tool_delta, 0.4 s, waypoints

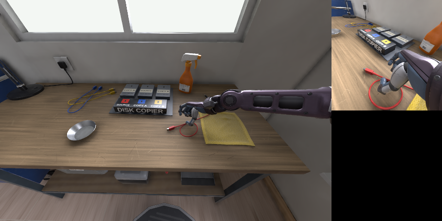R 73 349 323, -51 83 -23, -41 0 91, 26, tips 13 13 90, 13 66 92, 6 37 62, -8 34 55, -18 33 50. Base. Head 11 42. Camera 389, 0 67 74, 100 0 0

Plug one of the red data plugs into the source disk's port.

R505500514500500500487t501509499i501491499m500500500r500500500l500500500 B500500500
